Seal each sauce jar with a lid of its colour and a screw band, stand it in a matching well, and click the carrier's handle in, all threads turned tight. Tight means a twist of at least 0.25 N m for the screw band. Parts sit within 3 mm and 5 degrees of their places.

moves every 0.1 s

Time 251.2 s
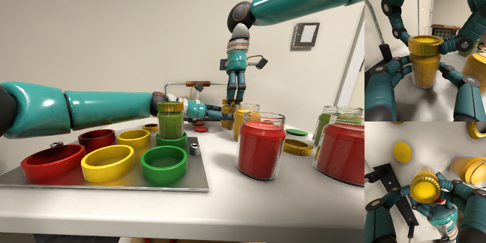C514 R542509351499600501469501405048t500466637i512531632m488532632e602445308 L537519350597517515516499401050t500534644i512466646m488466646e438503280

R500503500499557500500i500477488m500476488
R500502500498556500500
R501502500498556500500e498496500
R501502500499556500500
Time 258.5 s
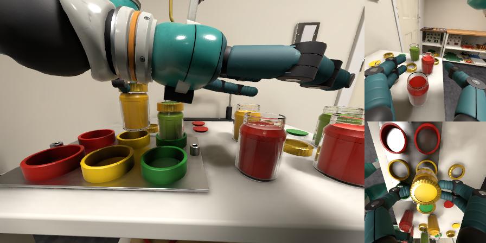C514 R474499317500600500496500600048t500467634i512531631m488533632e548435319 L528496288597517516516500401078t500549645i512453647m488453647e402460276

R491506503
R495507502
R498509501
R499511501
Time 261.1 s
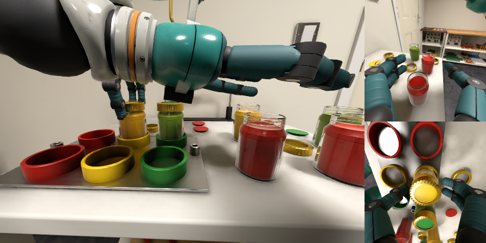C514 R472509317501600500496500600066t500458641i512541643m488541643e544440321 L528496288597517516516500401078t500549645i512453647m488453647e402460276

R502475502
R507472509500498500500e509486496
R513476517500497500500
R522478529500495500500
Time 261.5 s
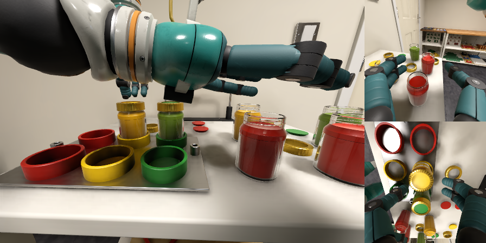C514 R475499321501600500494500600066t500458641i512541643m488541643e548436320 L528496288597517516516500401078t500549645i512453647m488453647e402460277

R529480538500493500500
R534482543500492500500
R534484543500492500500e526499499
R534486543500492500500e523499498
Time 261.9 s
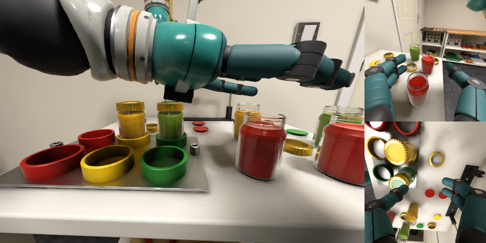C514 R489491338500600499483501599066t500458641i512541643m488541643e560436320 L528496288597517516516500401078t500549645i512453647m488453647e402460276

R534487544501492500500e519502499 L498500501500499499500
R534488545501492500500e515503499 L486499508500492499500
R533488544501492500500e510503500 L473496516500483500500
R531490540500492500500e506502500 L463495522500477500500
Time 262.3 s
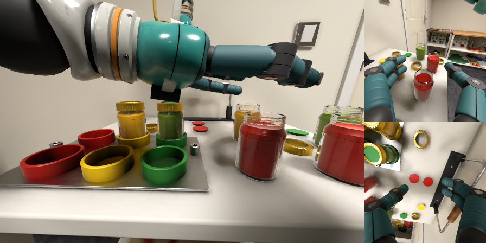C514 R504485357500600500472500596066t500458641i512541643m488541643e567437320 L522495292595516528528500404078t500549645i512453647m488453647e399455274

R527492534500493500500e502500500 L462495523500476500500e490473487
R516496520e501501500 L475497515500484500500
L491499505
R500500501
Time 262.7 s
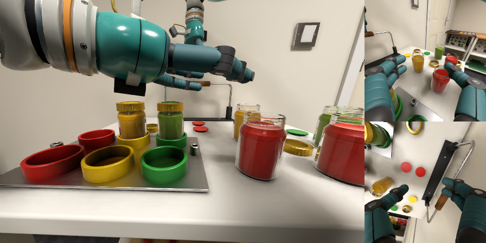C514 R512483366499600499466500594066t500458641i512541643m488541643e567437320 L511494299586516549550500413078t500549645i512453647m488453647e396448270

hold
hold
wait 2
L501499500
hold
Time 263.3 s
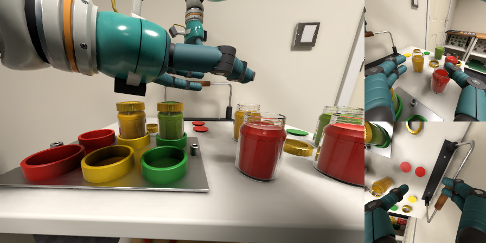C514 R512483366500600500466500594066t500458641i512541643m488541643e567437320 L512494299586516549550500413078t500549645i512453647m488453647e397448271

hold
hold
B496501500
B484502498
B471504497
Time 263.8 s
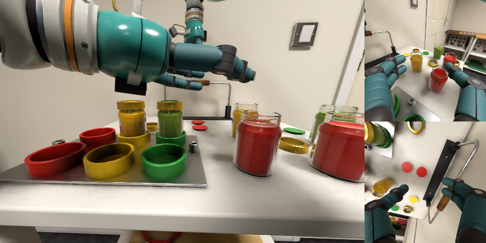C514 R511484367500600499466501594066t500458641i512541643m488541643e567437320 L512494299586516549550499413078t500549645i512453647m488453647e397448271

B464505496
B470505497
hold
hold
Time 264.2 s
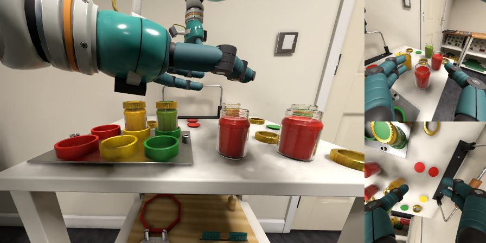C514 R511483366500600500466499594066t500458641i512541643m488541643e567437320 L512494299586516549550500413078t500549645i512453647m488453647e397448272

hold
hold
hold
hold
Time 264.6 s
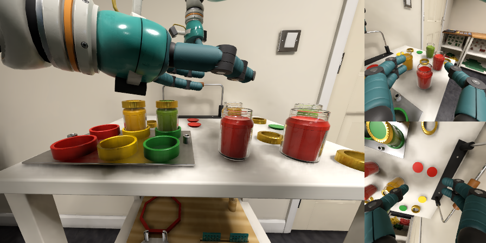C514 R511483366500600500466500594066t500458641i512541643m488541643e567437320 L512494299586516549550500413078t500549645i512453647m488453647e397448271

hold
hold
hold
hold
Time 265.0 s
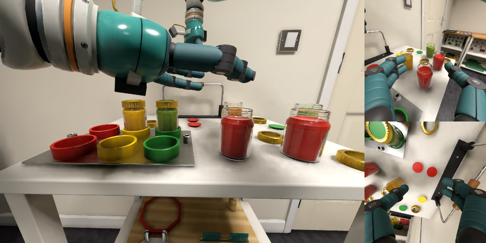C514 R511483366500600500466500594066t500458641i512541643m488541643e567437320 L512494299586516549550500413078t500549645i512453647m488453647e397448271

R500513503500494500500t500505494i500495493m500495493
R499528507500488500500t500507497i500497500m500496500 L500502500
R499541510500484500500t500518496i500488498m500487498 L500513501
R498546511500481500500t500501498i500499497m500498497 L500525501
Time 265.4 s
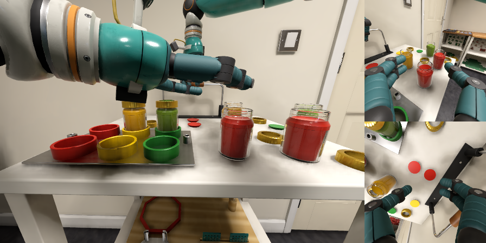C514 R511496369500600500449500586048t500469638i512534641m488534641e567442321 L511498299586516549550500413078t500549645i512453647m488453647e397450271

R498548511500480500500t500506499i500494498m500494498e497522506 L499534500
R499545510501481500500t500514497i500488496m500488496e497518505 L499537500
R499537508501484500500t500495499i500503498m500503498 L500534500
R499528507500488501500t500500499i500499499m500499499 L500527500
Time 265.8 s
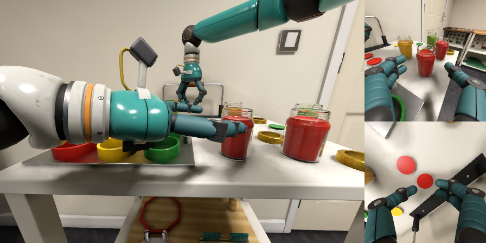C514 R511514373500600500428500570038t500473636i512528637m488528637e566451324 L511512299586516549550500413078t500549645i512453647m488453647e397464273

R500516504500493500500t500506496i500494496m500494496 L500516500
R500505501t500494500i500505500m500505500
Rt500491500i500507500m500507500
R500500500i500510501m500510501
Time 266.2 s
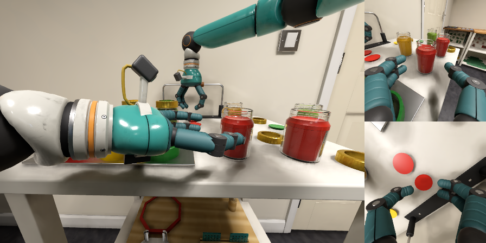C514 R511517374500600500426500567049t500467635i512533636m488533636e565453324 L511515299586516549550500413078t500549645i512453647m488453647e397468274

hold
hold
hold
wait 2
L499500501
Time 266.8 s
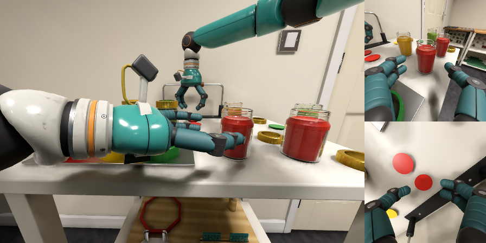C514 R511517374500600500426500567056t500463635i512536636m488536636e565453324 L511515299586516549550500413078t500549645i512453647m488453647e397468274

hold
hold
hold
R505510502 L509506504
R509520504 L518511508500499500500
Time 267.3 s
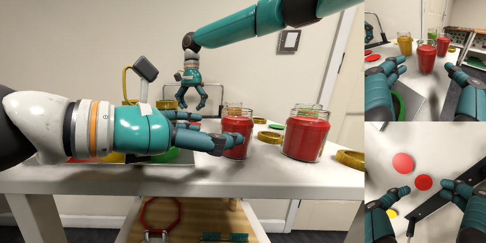C514 R512518374500600500426500567056t500463635i512536636m488536636e565454324 L512516300586516549550500413078t500549645i512453647m488453647e398469274

R508525505 L523511510
R504522503 L523507511500499500500e525506514
R501518501500500501500 L519503510e521502511
R500514500 L514501508e514501507
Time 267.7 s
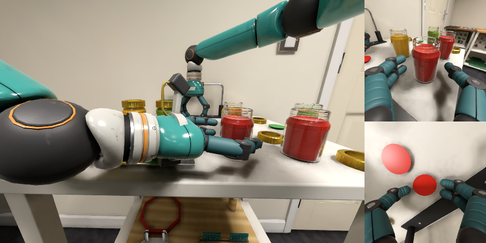C514 R514528376500600500426500567056t500463635i512536636m488536636e566459325 L522519304585516550551500414078t500549645i512453647m488453647e408472280

R500508500 L507500505e509499504
Le503500501
hold
L500500500
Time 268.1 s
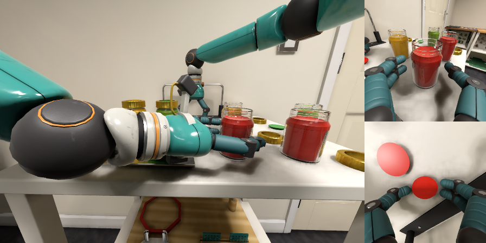C514 R514530376500600500426500567055t500463635i512536636m488536636e566460325 L524519306585516550551500414078t500549645i512453647m488453647e410472281

Rt500502498i500496495m500496495 Lt500495501i500504500m500504500
R500502500t500505495i500495495m500495495 Lt500487501i500512500m500511500
Rt500505495 Lt500487500m500511500
R500502500i500496498m500496498 Lt500489500i500512500m500512500
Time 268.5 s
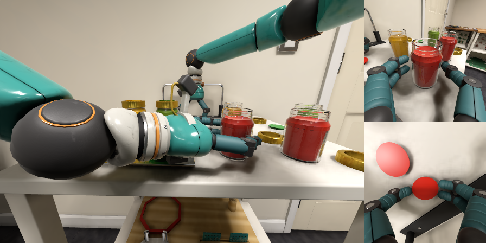C514 R514530376500600500426500567047t500467631i512531631m488531631e566460325 L524519306585516550551500414061t500539646i512461647m488461647e410472281

R500502500i500496499m500496499 Lt500499500i500501500m500501500
R500502500i500494500m500494500 Lt500497499i500502499m500502499
R500502500t500498503i500499500m500499500 Lt500494498i500504499m500503499
Rt500501502i500499499m500499499 Lt500492498i500506499m500506499
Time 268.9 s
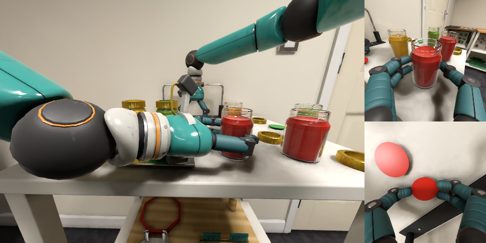C514 R514531376500600500426500567044t500467630i512528631m488528631e566460325 L524519306585516550551500414055t500536645i512464646m488464646e410472281

Rt500504501i500498499m500498499 Lt500491498i500508499m500507499
Rt500506500 Lt500491499m500508499
Rt500506498i500496499m500496499 Li500509499
Li500508499
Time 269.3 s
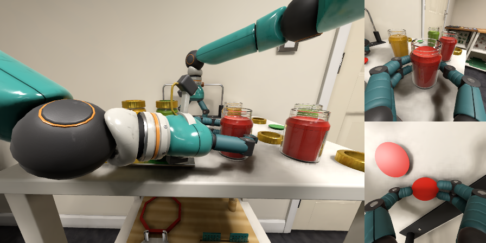C514 R514531376500600500426500567043t500468631i512528630m488528630e566461325 L524519306585516550551500414053t500536645i512465646m488465646e410472281

Lm500507499
R500500500
R500494500
R500487500
R501481496500498500500t500504498i500496500m500496500
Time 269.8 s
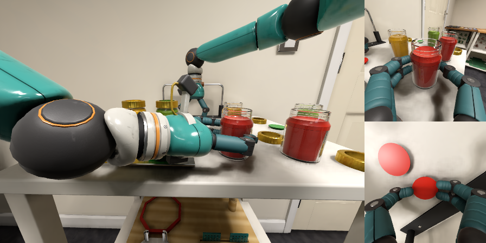C514 R514528375500600500426500567040t500470630i512527630m488527630e567459325 L524519306585516550551500414053t500536645i512465646m488465646e410472281

R501476491500494500500
R502474483500489500500e513483496
R504474475500485499500e518482494
R506476467500479499500e522483492
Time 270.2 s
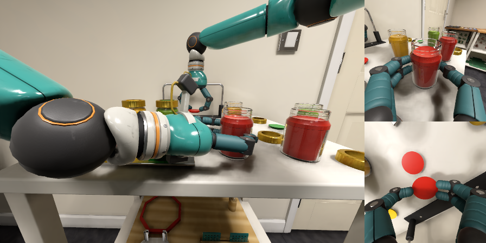C514 R515518368500600500417500555040t500470630i512527631m488527631e572453323 L524519306585516550551500414053t500536645i512465646m488465646e410472281

R506476461500475500500e525483490
R507478454500471500500
R508478448499468500500
R508481445499466500500
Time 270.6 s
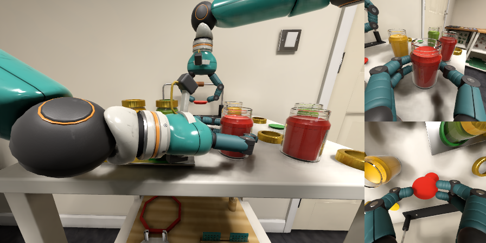C514 R517507349500600501401500516040t500470630i512527631m488527631e584446318 L524519306585516550551500414053t500536645i512465646m488465646e410472281

R508484445499465500500
R508486444499464499500e519490488
R508489444499465499500e515490489
R508494447499467500500e514494490
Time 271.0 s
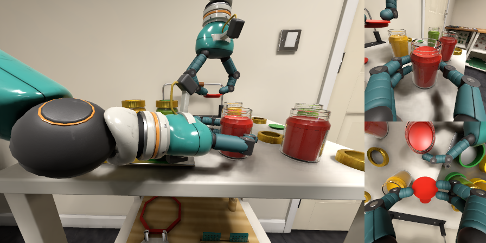C514 R520502325500600501406500465040t500470630i512527631m488527631e593443313 L524519306585516550551500414053t500536645i512465646m488465646e410472281

R507499453499471500500e511498493
R505506466499479500500e506499496
R503510479499486500500e502502499
R501507490
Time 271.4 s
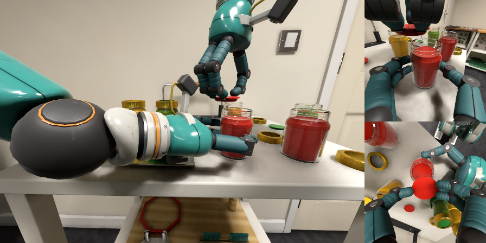C514 R523503310500600500423500436040t500470630i512527631m488527631e596442311 L524519306585516550551500414053t500536645i512465646m488465646e410472281

hold
hold
R500500500
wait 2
R507501497
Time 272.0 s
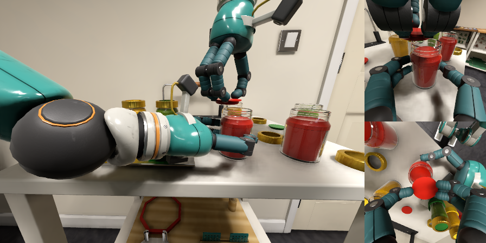C514 R523504309500600500424500435040t500470630i512527631m488527631e596443311 L524519306585516550551500414053t500536645i512465646m488465646e410472281

R513502494
R512502495
R507503497
R503504499
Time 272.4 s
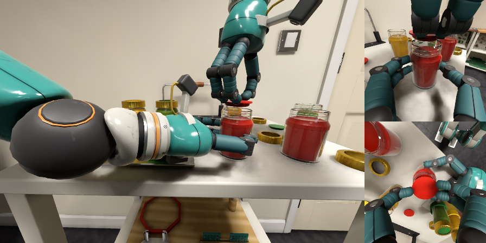C514 R527505307500600500424500435040t500470630i512527631m488527631e601443308 L524519306585516550551500414053t500536645i512465646m488465646e410472281

R501506499
R500506499
R500506500
hold
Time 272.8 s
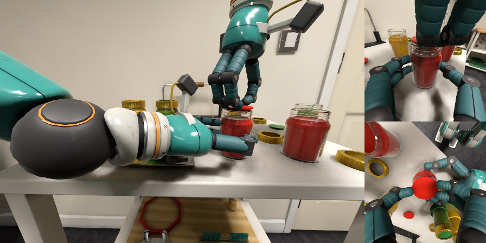C514 R527507307500600500424500435040t500470630i512527631m488527631e601444308 L524519306585516550551500414053t500536645i512465646m488465646e410472281

hold
hold
R500500500t500502499i500499500m500499500
Rt500499500i500499500m500499500
Rt500498500i500502500m500502500
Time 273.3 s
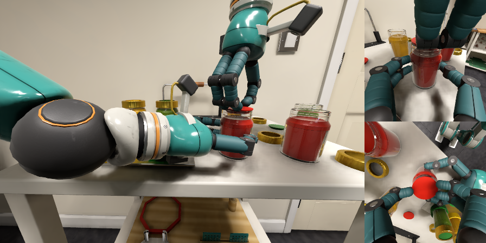C514 R527508307500600500424500435040t500470630i512527631m488527631e601444308 L524519306585516550551500414053t500536645i512465646m488465646e410472281

Rt500497500i500503500m500503500
Rt500496502i500505500m500505500
Rt500494505i500509506m500509506
Rt500495506
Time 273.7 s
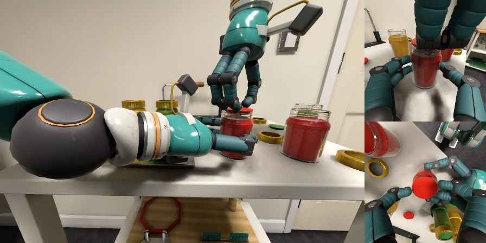C514 R527508307500600500424500435049t500465631i512532632m488531632e601444308 L524519306585516550551500414053t500536645i512465646m488465646e410472281

Rt500497504
hold
hold
hold
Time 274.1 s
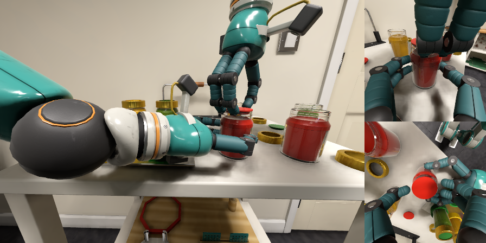C514 R527508307500600500424500435058t500462636i512537637m488537637e601444308 L524519306585516550551500414053t500536645i512465646m488465646e410472281

hold
Rt500500501
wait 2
R498490501500499500500t500497505i500504506m500504506 Lt500480495i500516497m500515497
R495479504 Lt500465488i500528493m500527493
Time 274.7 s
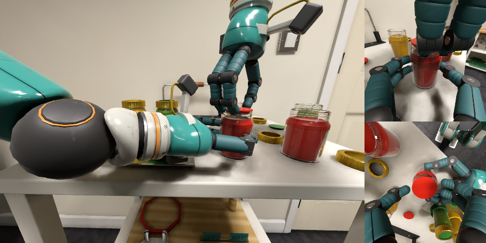C514 R527506307500600500424500435059t500462638i512538638m488538638e601444308 L524519306585516550551500414053t500535645i512465646m488465646e410472281

R483476515501497500500 Lt500456480i500536488m500535488
R470480527500494500500 Li500536488m500535488
R460485535500492499500e460497522 Lt500456479i500537487m500536487
R454489540500492500500t500499500e453496521 Lt500457480
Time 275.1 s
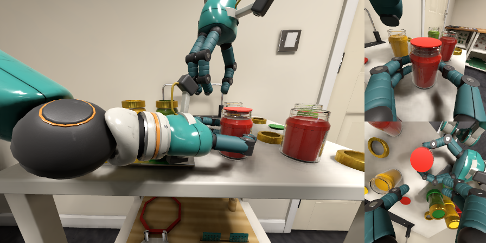C514 R516497317500600500430500429065t500459642i512541643m488541643e589442314 L524519306585516550551500414051t500533645i512465646m488466646e410472281

R453494542501492500500 Lt500458481m500536488
R453497542501492500500
R452502542501491500500
R452506542501491501500
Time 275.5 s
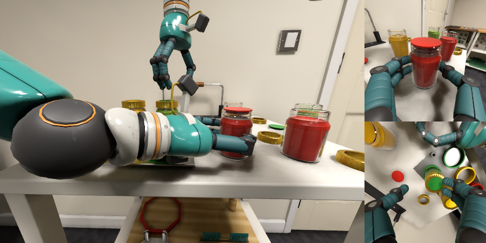C514 R496496335500600499439500421066t500458642i512541643m488541643e567443322 L524519306585516550551500414051t500533645i512465646m488466646e410472281

R453512542501492501500e447508506 Lt500459482i500536488m500535489
R455517541501492500500
R460524536501493500500
R468532529501494501500
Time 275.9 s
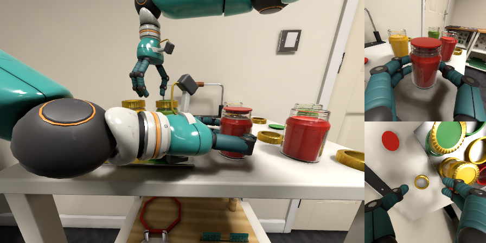C514 R477503353501600499449499414066t500458642i512541643m488541643e544449323 L524519306585516550551500414051t500533645i512465646m488466646e410472281

R480534519501496501500
R489531511
R496520505
hold
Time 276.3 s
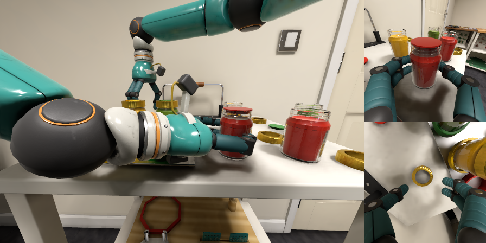C514 R471515358500600499452499412066t500458642i512541643m488541643e535456323 L524519306585516550551500414051t500533645i512465646m488466646e410472281

hold
hold
R500500500
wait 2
R502510501
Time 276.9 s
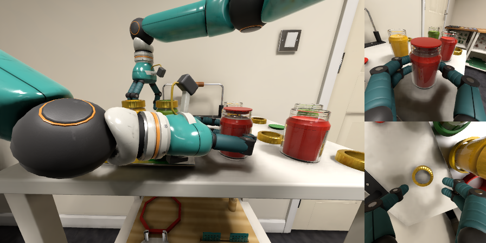C514 R471515358500600500452500412066t500458642i512541643m488541643e536456323 L524519306585516550551500414051t500533645i512465646m488466646e410472281

R504520501
R505523502
R503519502e503506501
R502516500
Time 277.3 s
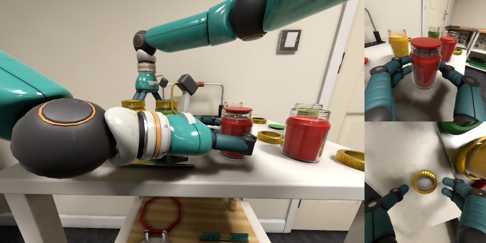C514 R473524359500600500452500412066t500458642i512541643m488541643e537460324 L524519306585516550551500414051t500533645i512465646m488466646e410472281

R500512500
R500507500
hold
R500500500
hold
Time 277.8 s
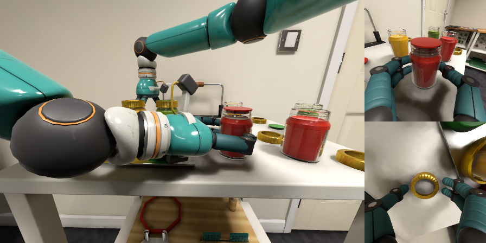C514 R473527359500600500452500412066t500458642i512541643m488541643e537462324 L524519306585516550551500414051t500533645i512465646m488466646e410472281

Rt500502497i500496494m500496494
R500502500t500505493i500495493m500495493
R500505500
R500506500t500503495i500496493m500496493
R500506500t500502498i500496494m500496494
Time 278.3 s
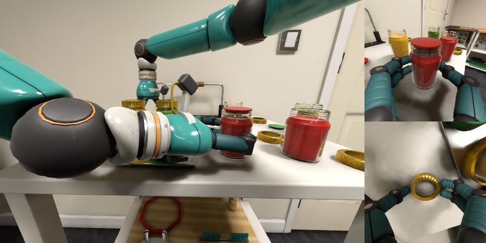C514 R473528359500600500452500412056t500463635i512535636m488535636e537463324 L524519306585516550551500414051t500533645i512465646m488466646e410472281

R499504500t500501499i500495495m500495495
R500503500t500498504i500499500m500499500
R500502500t500503504i500498501m500498501
Rt500508502i500496500m500495500
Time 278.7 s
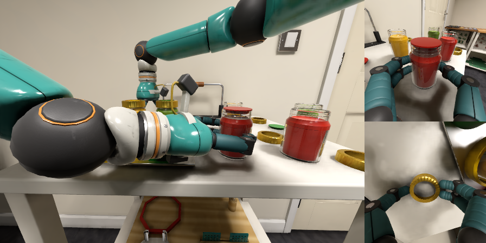C514 R473529359500600500452500412054t500462636i512533632m488533633e537463324 L524519306585516550551500414051t500533645i512465646m488466646e410472281

R500503499500499500500t500512500i500493499m500492499
hold
Rt500513494i500492496m500491496
R499502499m500492496
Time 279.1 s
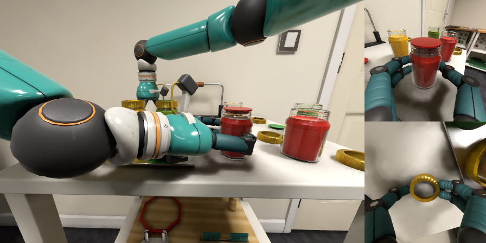C514 R473529359500600501452501412051t500464637i512531632m488532633e537463324 L524519306585516550551500414051t500533645i512465646m488466646e410472281

R500493499
R500479500i500493498
R501465499
R503459497500498500500
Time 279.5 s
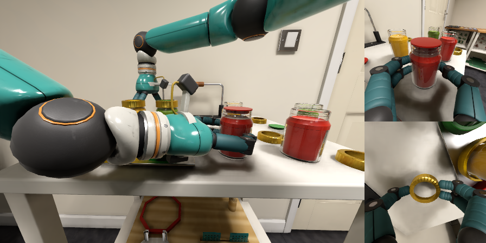C514 R473521359500600500452500412050t500464635i512531631m488532631e538459324 L524519306585516550551500414051t500533645i512465646m488466646e410472281

R508456492500492500500e512474499
R516456485500484500500e522473500
R526462474499475500500e534479501
R534470466499466500500e545484500
